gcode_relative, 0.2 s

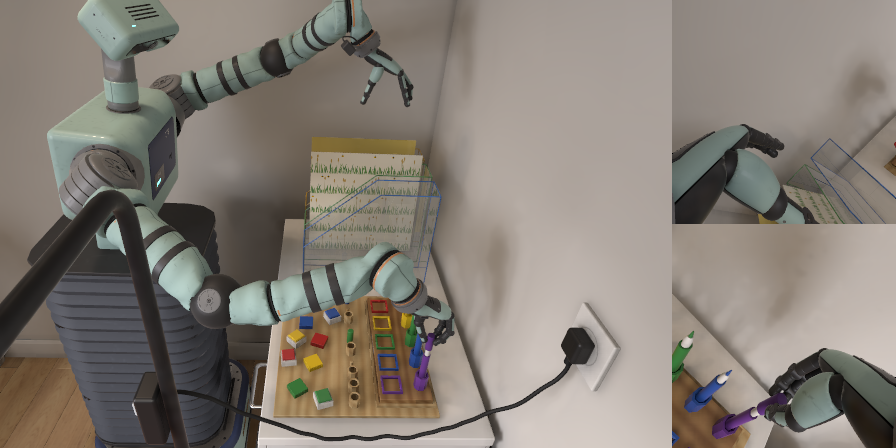R 673 -370 166, 5 -1 -100, 100 0 5, 7, tips 12 29 105, 21 49 106, 5 48 106. L 601 36 489, 0 0 -100, -100 0 0, 81, tips 13 10 103, 18 -89 104, 3 -90 105. Camera 444 -965 799, 5 84 -54, 100 -3 5

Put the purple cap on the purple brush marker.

T1 G91 G1 X0.1 Y0.0 Z-12.7 A-0.2 B0.1 C0.0 S0.0
T1 M100 (thumb) -0.1 -1.6 0.4
T1 M100 (index) 0.6 1.6 0.1
